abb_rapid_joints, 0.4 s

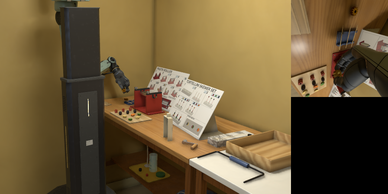R joints 68 11 94 -48 -108 -32, 60 -412 974, -86 36 -35, -3 -72 -69, 19, tips 17 36 148, 31 74 149, 10 75 150, -13 51 67. Torso joints 776. Base. Camera -2118 967 1523, 79 -57 -23, -59 -81 1
MoveAbsJ [67.6,10.7,94.4,-48.1,-108.1,-32.2], vmax, fine, tool0;
g_MoveTo 19.2;
Set_thumb [17.4,36.1,147.9];
Set_index [31.4,73.6,149.2];
Set_middle [9.7,75.2,149.8];
Set_ring [-13.3,51.4,67.1];
Set_torso [776.4];
Set_base [0.0,0.0,0.0];

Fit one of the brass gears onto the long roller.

MoveAbsJ [67.8,21.1,72.1,-50.9,-103.6,-48.4], vmax, fine, tool0;
g_MoveTo 4.3;
Set_thumb [21.7,72.1,133.0];
Set_index [28.3,56.9,143.1];
Set_middle [6.7,55.2,139.8];
Set_ring [-13.3,50.6,67.7];
